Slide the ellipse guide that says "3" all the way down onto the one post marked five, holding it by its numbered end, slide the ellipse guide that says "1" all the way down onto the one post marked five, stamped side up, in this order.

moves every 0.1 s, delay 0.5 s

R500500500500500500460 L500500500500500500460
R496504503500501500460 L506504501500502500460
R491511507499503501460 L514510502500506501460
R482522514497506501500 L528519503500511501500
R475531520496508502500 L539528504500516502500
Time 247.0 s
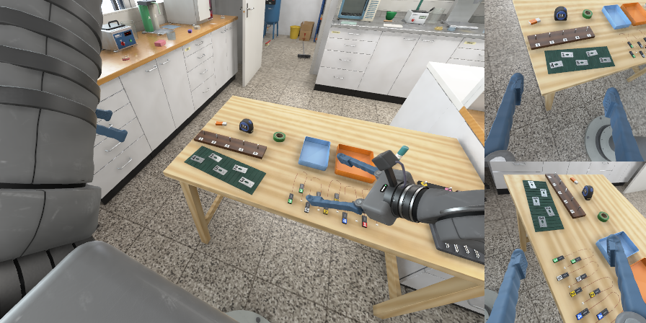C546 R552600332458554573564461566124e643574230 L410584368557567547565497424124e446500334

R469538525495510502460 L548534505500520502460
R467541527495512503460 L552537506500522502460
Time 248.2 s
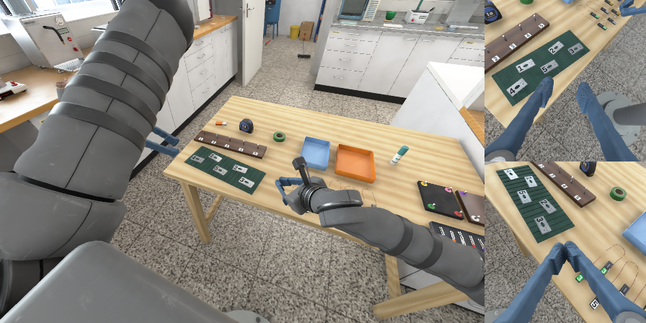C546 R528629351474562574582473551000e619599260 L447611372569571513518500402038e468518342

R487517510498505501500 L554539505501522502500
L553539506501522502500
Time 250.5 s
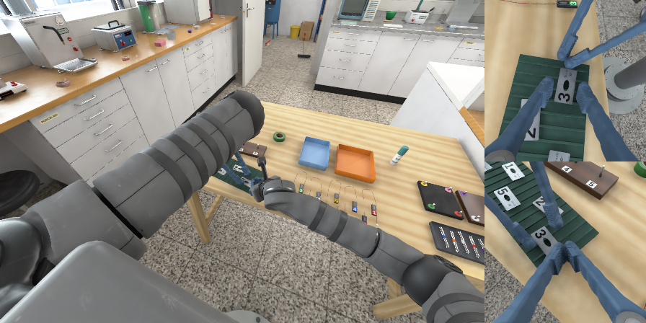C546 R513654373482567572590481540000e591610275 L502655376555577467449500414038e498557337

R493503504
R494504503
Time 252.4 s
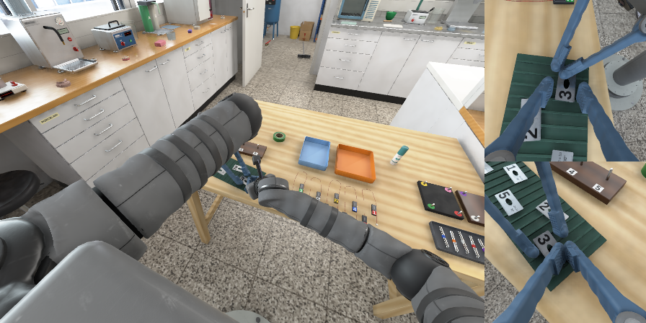C546 R509656376482567572589481540000e587610278 L501656376553577464445500417038e497559338

hold
hold
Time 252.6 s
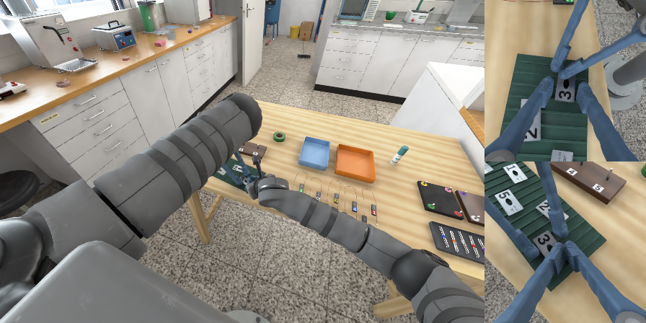C546 R509656376482567572589481540000e587610278 L501656376553577464445500417038e497558338

L500501500500501500490
hold
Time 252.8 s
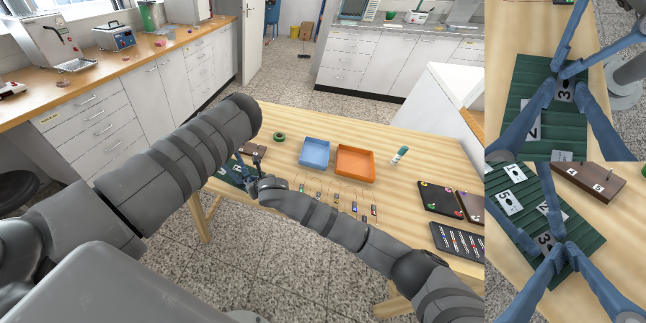C546 R509656376482567572589481540000e587610278 L501656376553577464445500417029e497558338

hold
hold
hold
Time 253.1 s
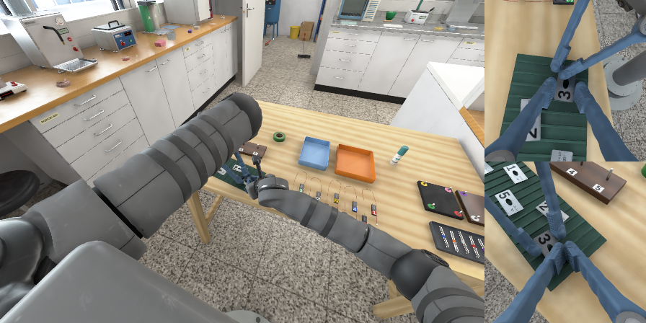C546 R509656376482567572589481540000e587610278 L501656376553577464445500417029e497558338

R503498496
R507490490 L500499501501500499500
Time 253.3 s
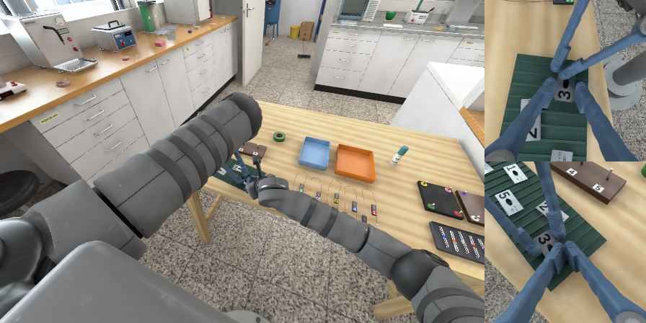C546 R509656376482567572589481540000e587610278 L501656376553577464445499417029e497558338

R515481481 L500492503500499498500
R521474474e529499485 L500484506499497497500
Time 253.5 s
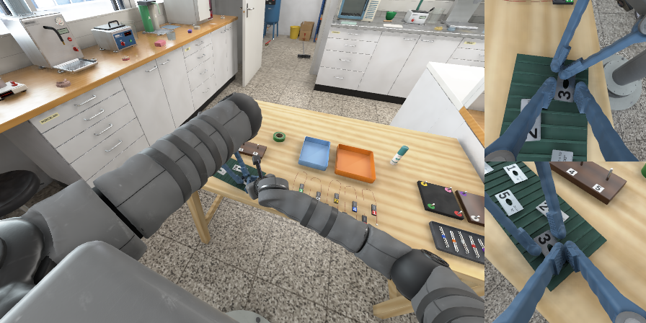C546 R509656376482567572589481540000e587610278 L501656376553577464444499417029e497559338

R525474470 L500479514496493494500
R524477469 L499479521494489491500
R520481474 L498480528494485489500e467497518
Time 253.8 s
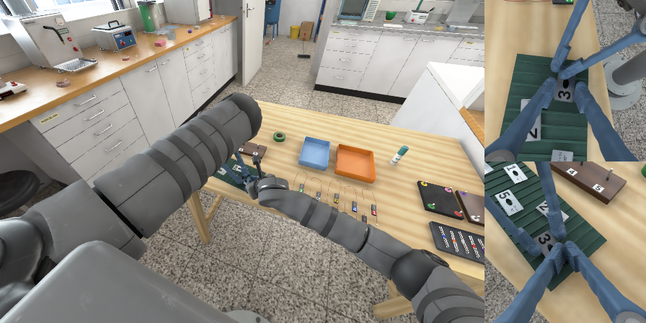C546 R509656375482567572589481541000e587610278 L501656376553577464444499417029e497559338

R515487481 L498482531494482489500e470501515
R509492489 L500487532496479491500e479502510
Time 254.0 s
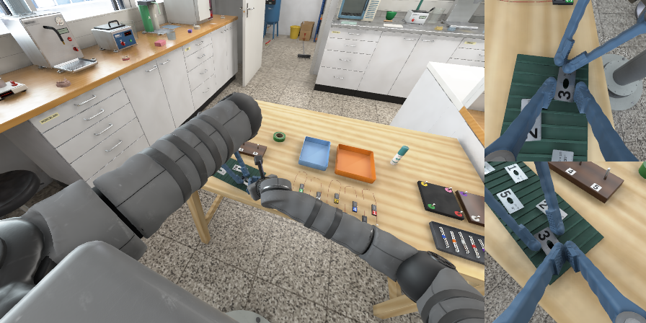C546 R511653373482567572589481541000e590610276 L501655377554576464444500417029e497558338

L500492531497478493500e488502506
L500496530499477496500e498501501
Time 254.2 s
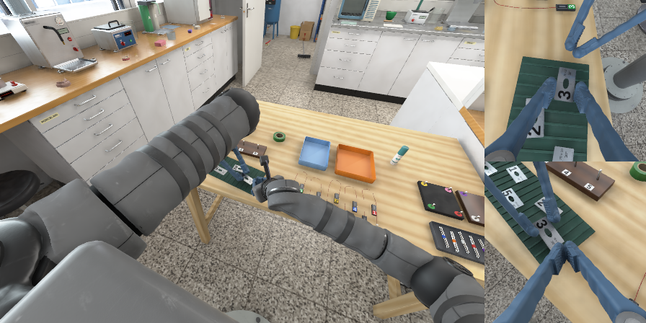C546 R515649368482567572589481540000e595610273 L501652378557575465447500415029e495556339

L500499528500476498500e505500498
L501500528500476499500
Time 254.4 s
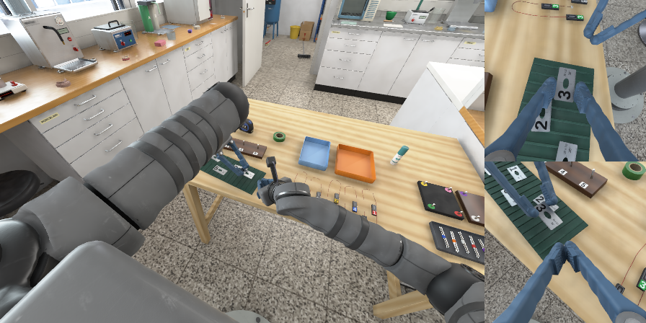C546 R518645363482567572589481540000e600609270 L501648383564569466454500411029e489555343

L501501527500476500500
L500501527500476500500
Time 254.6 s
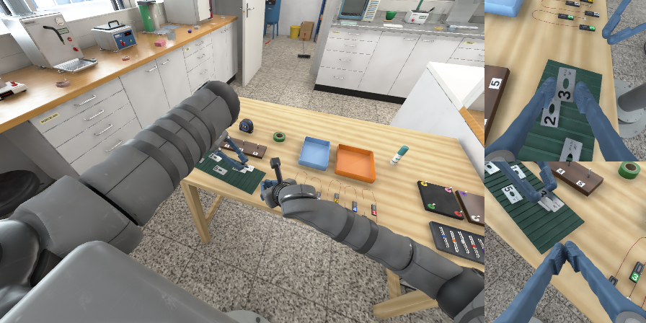C546 R520643360482567572589481540000e603609269 L501646388571565472464499407029e485555345

L500501526501476500500
L499501526501477500500
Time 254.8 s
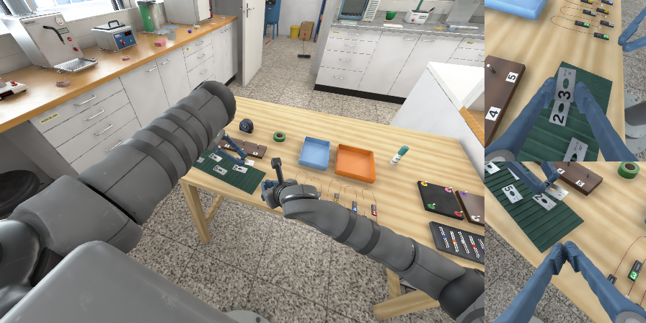C546 R521643360482567572589481541000e603609269 L501645393576562481477499403029e484556345

L499501524500478501500
L499501520500482501500
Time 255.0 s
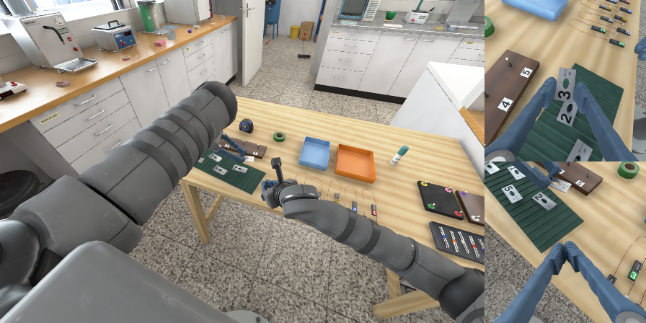C546 R521643360482567572589481540000e603608269 L501645398578562492491499400029e485556345

L499500515500487500500
L500500508501493500500
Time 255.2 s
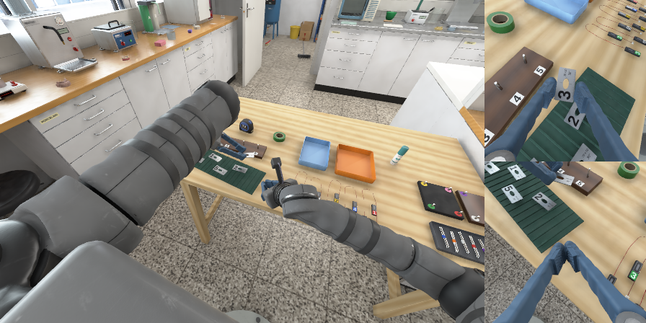C546 R521643360482567572589481540000e603608269 L501645403579562503505499400029e486555344

L500500504
hold
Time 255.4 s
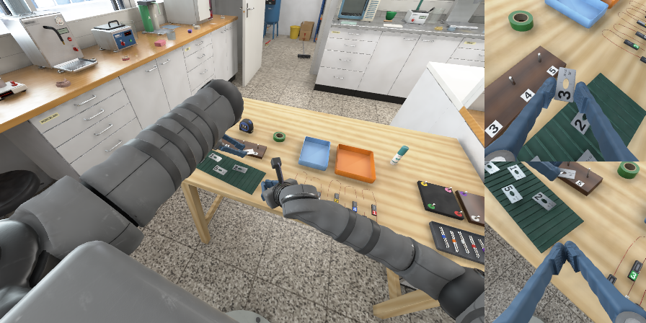C546 R521643360482567572589481540000e603608269 L501645407578561514519499402029e488554343

hold
hold
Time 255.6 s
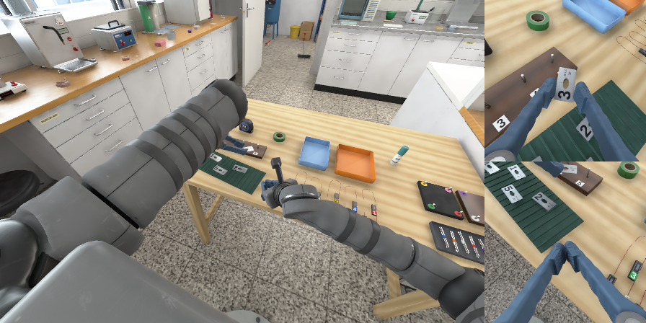C546 R521643360482567572589481540000e603608269 L501645411575562523530499405029e490553342

L510500506500499500500
L520501513
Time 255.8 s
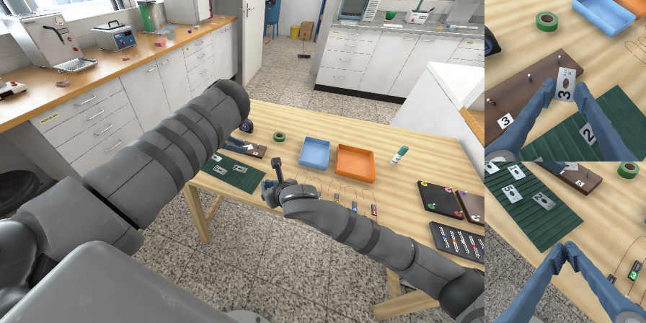C546 R521643360482567572589481540000e603608269 L501645413574562527535499406029e491553341

L530502519
L533502521500499500500
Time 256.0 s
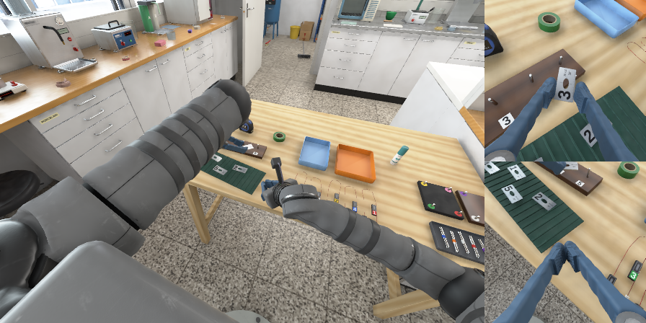C546 R521643360482567572589481540000e603608269 L501645413573562528536500407029e492553341

L529503519500498500500
L522503515
L512506509
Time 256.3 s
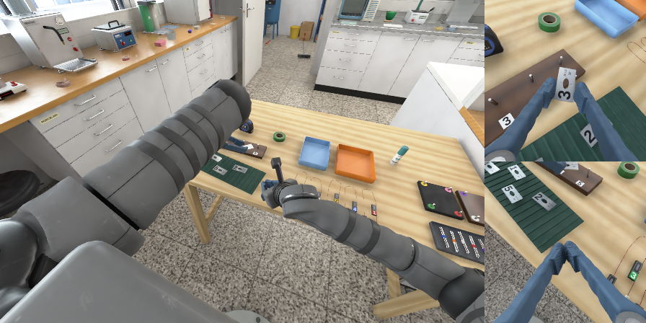C546 R521643360482567572589481540000e603608269 L501645413573562528536499407029e492553341

L505508504
L502508501
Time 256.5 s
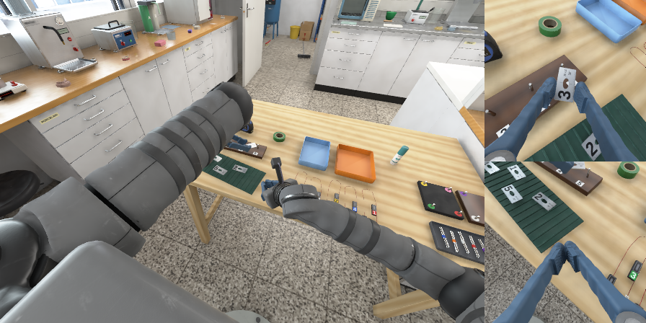C546 R521643360482567572589481540000e603608269 L506646416573562528537499407029e493555341

L500508500500500501500
L500509500499500504500
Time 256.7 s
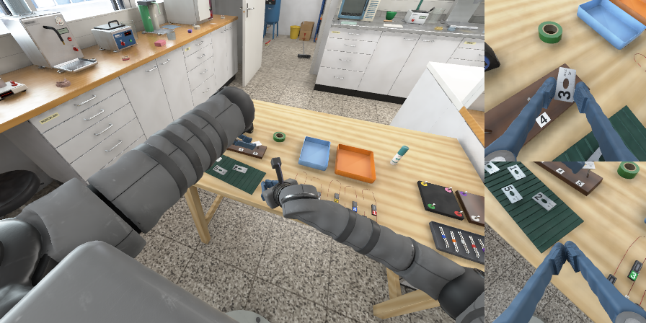C546 R521643360482567572589481540000e603608269 L512646420573562528537499407029e494557340

L500511500497500508500
L501511500496500510500
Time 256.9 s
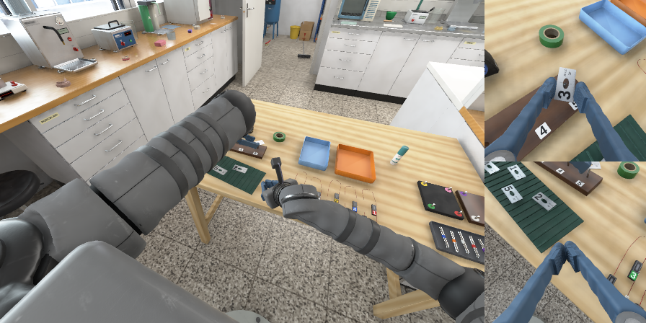C546 R521643360482567572589481540000e603608269 L514647422573562529538499407029e494558340

L501510500497500509500
L501506501498500506500
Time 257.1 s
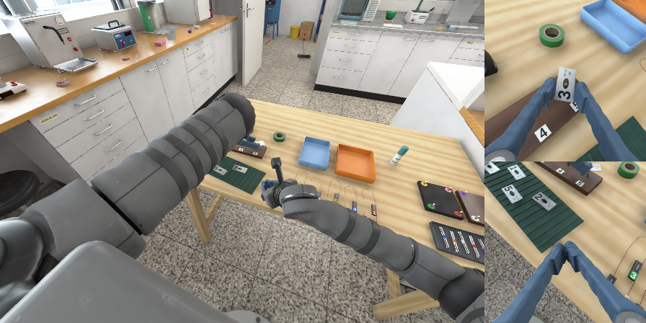C546 R521643360482567572589481540000e603608269 L515648422573562529538499408029e494560340

hold
hold
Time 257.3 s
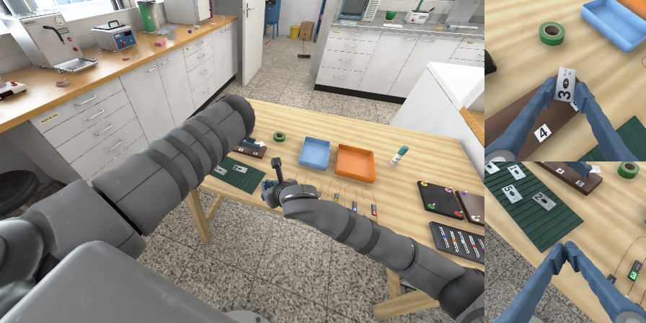C546 R521643360482567572589481540000e603608269 L515650422572563529538499408029e494561340

hold
L500500499500500500510
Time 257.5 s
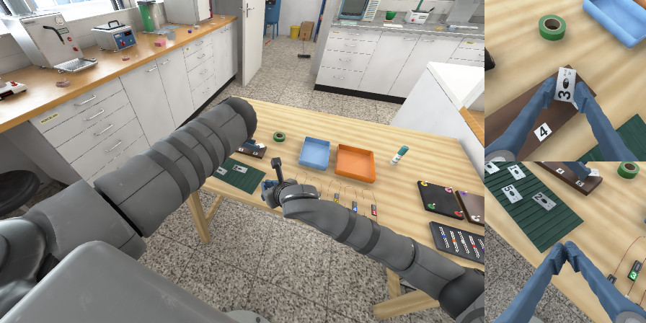C546 R521643360482567572589481540000e603608269 L515652422568567528538499408029e495562339

hold
hold
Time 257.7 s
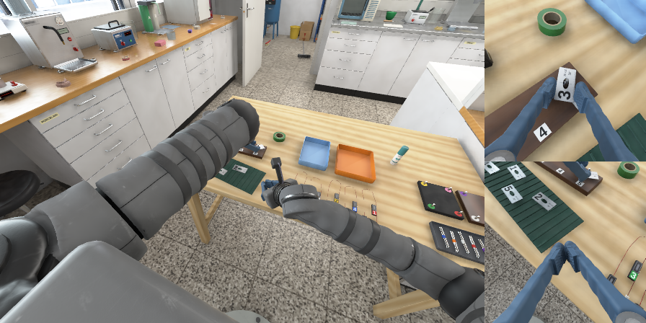C546 R521643360482567572589481540000e603608269 L515653422565571527538500407029e496562338

L500500500
hold
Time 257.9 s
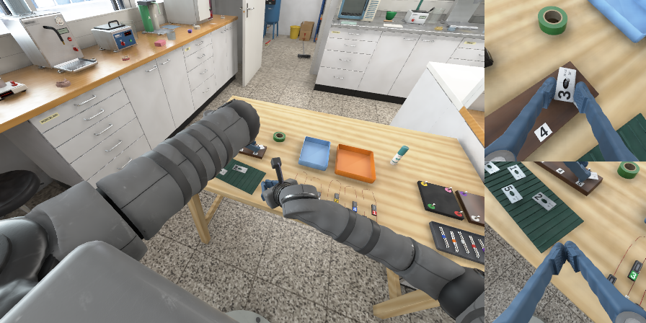C546 R521643360482567572589481540000e603608269 L515653422565571526538500408029e496562338

hold
R493502509501497500500 L500489500
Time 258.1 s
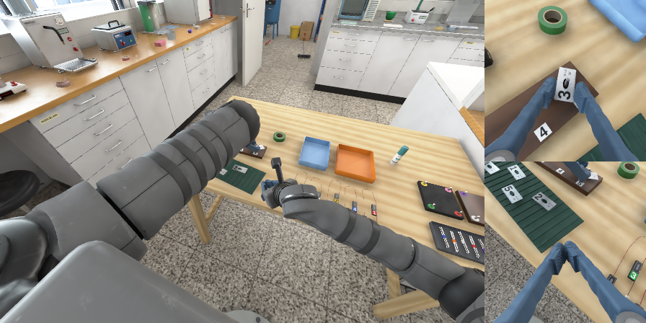C546 R521643360482567572589481540000e603608269 L515653422565572526538500408029e496562338

R483503520502494501500 L498477499500501501500
R471505535503490501500 L490468498500506502500
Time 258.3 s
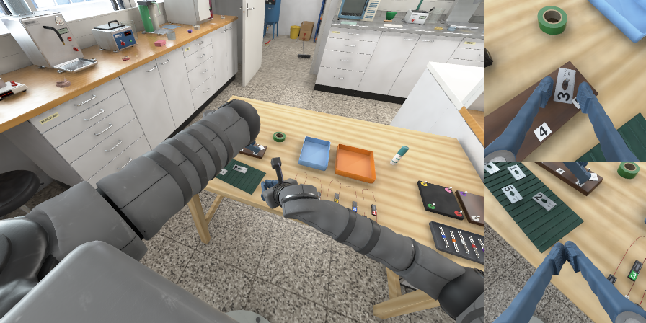C546 R521643360482567572589481540000e603608269 L515653422565571526538500408039e497562338

R463507544503487502500 L479469495500512504500
R457508551504485502500 L469480493500518505500
R455508554504484502500e462485531 L464490491500522505500
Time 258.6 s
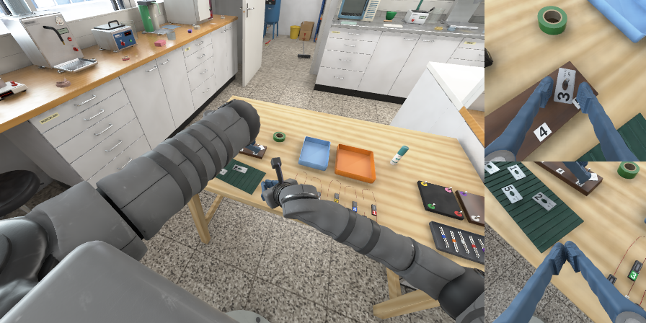C546 R521643360482567572589481540000e603608269 L515653422565571526538500408039e496562338

R456508553505485502500e458483531 L462497491500523506500
R458508550504485502500e457480530 L460500491500524506500
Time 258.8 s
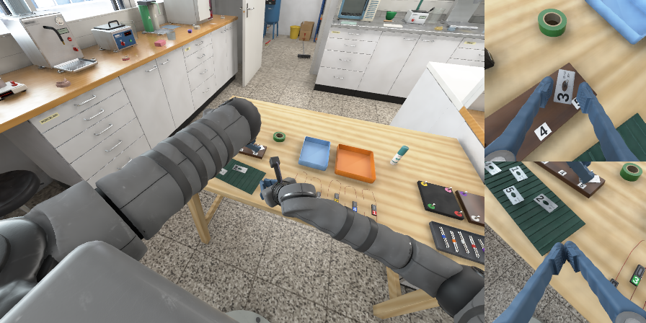C546 R519644363480566572588481543000e602608270 L515650422565572526538500407039e497560338

R466505541504488502500e463475527 L461501491500524506500
R475503531503491502500e471473523 L460502491501524506500
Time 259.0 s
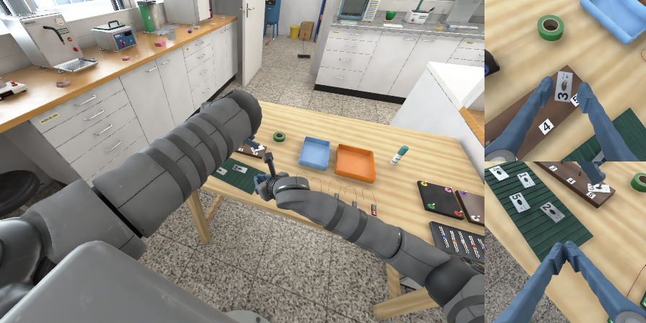C546 R513645370474565571585481548000e597606275 L512645422565573523533501406039e496556338

R486501518e483480514 L460503491501523506500
Re493489507 L461504491501523506500
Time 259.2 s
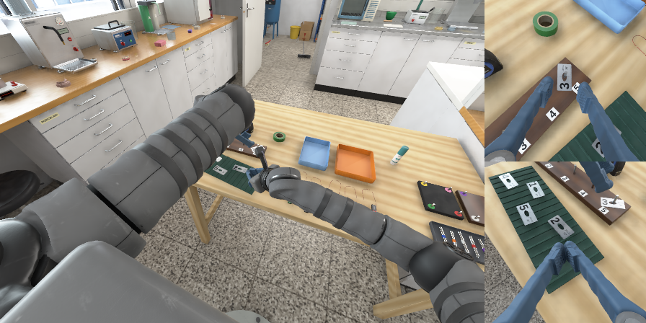C546 R505646379467563570581480555000e591603281 L507642420565575515521502402039e492555341

L460506491500523506500
L460508491500523506500
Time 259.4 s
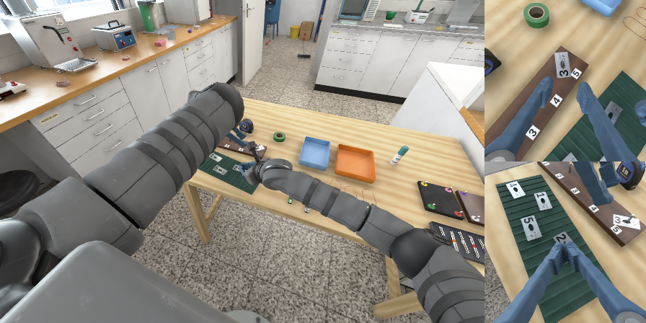C546 R498648388461562568576480562000e584600286 L500642419563577507507503400039e487556344

L461510491500523506500
L463511492501522505500
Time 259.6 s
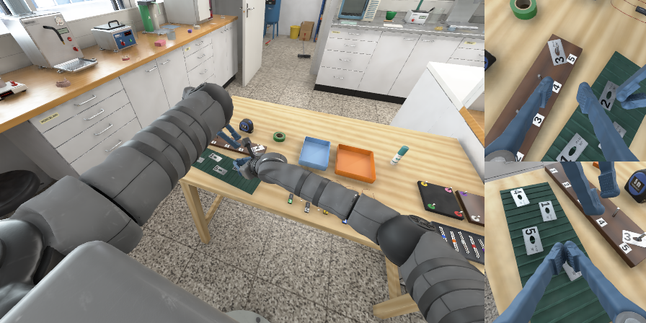C546 R493649394456560567572479566000e578595290 L493642417561579498493503400039e481558347

L469511493501518504500
L477509495500513503500
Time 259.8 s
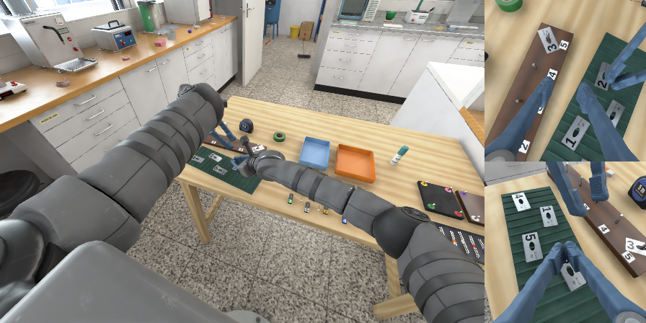C546 R491649396454559567571479567000e576593292 L486643416557581491479503402039e475559348

L487505497500507502500
hold
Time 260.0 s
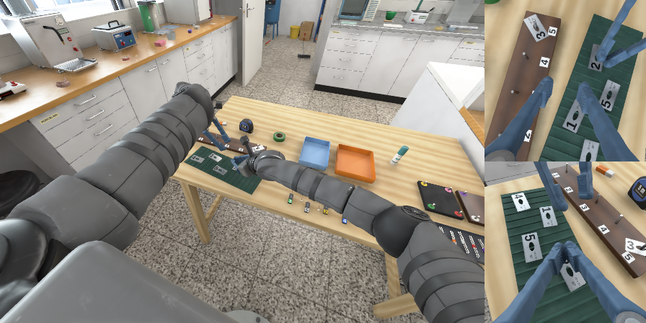C546 R491649396454559567571479567000e576592292 L480644414552583483466502406039e469562350

hold
L500500500
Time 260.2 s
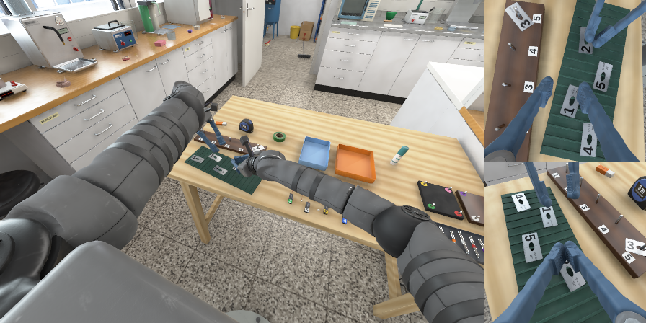C546 R491649396454559567571479567000e576592292 L473646413547585477454501411039e463565351

hold
hold
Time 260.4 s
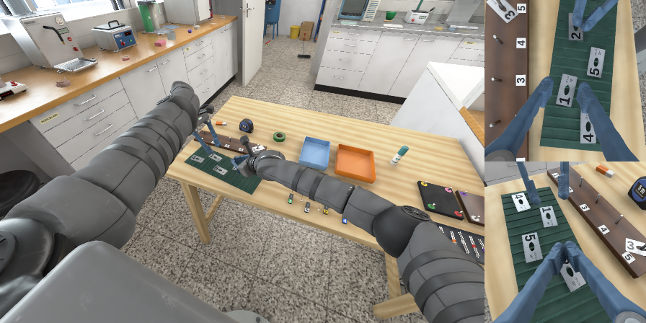C546 R491649396454559567571479567000e576592292 L469648412543586473446501416039e459567352

L504507499
L507515497
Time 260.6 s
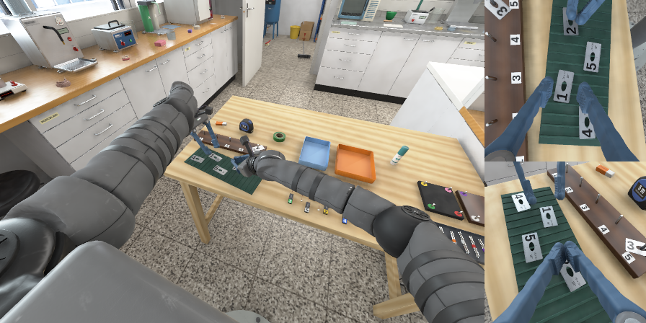C546 R491649396454559567571479567000e576592292 L467648411541586471443500418039e458568352

L509520496
L508519496
L505515497
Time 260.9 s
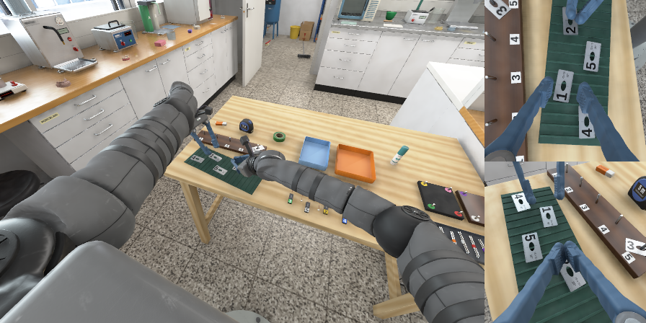C546 R491649396454559567571479567000e576592292 L467648411541586472444500417039e458568352

L503512499
L501510499
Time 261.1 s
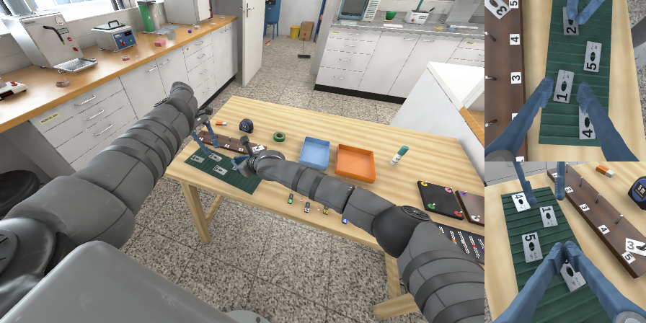C546 R491649396454559567571479567000e576592292 L468649411542586472444500417039e458568352

L500509500
L500506500
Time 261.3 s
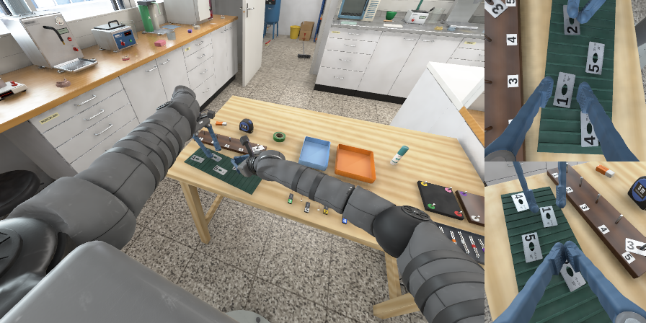C546 R491649396454559567571479567000e576592292 L469653410541586472444500417039e459570351

hold
L500505500500500501488
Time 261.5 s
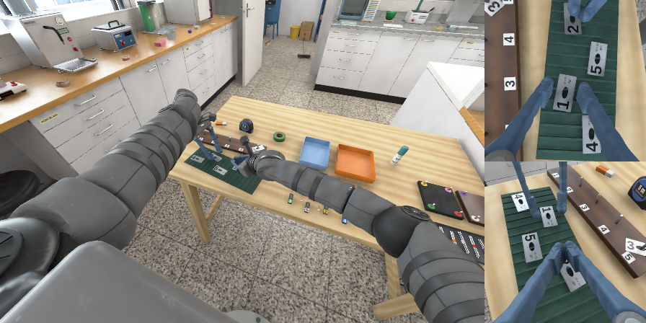C546 R491649396454559567571479567000e576592292 L470655410541586472444500417039e459572351

hold
hold
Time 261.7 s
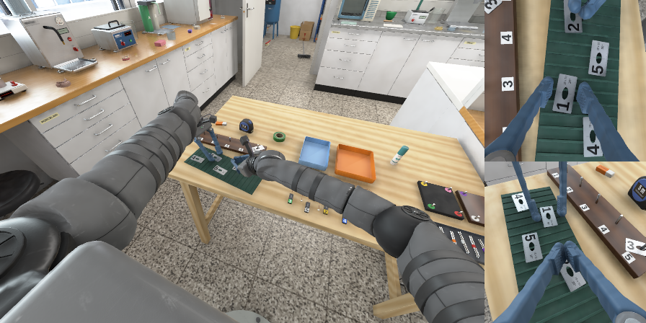C546 R491649396454559567571479567000e576592292 L470657410541586472444500417039e459574351

hold
hold
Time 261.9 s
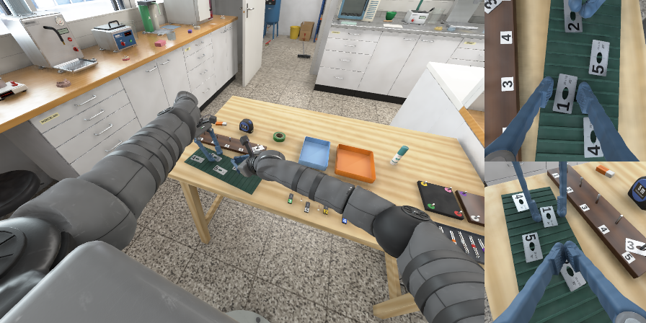C546 R491649396454559567571479567000e576592292 L470657410542586472443500418038e458574351

hold
L500499500500500500497
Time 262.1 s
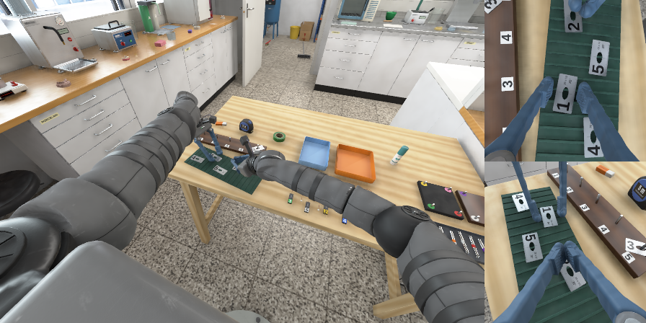C546 R491648396454559567571479567000e576592292 L470657410541587472443500418038e458574351

L501495499500499499500
L506493496499498498500
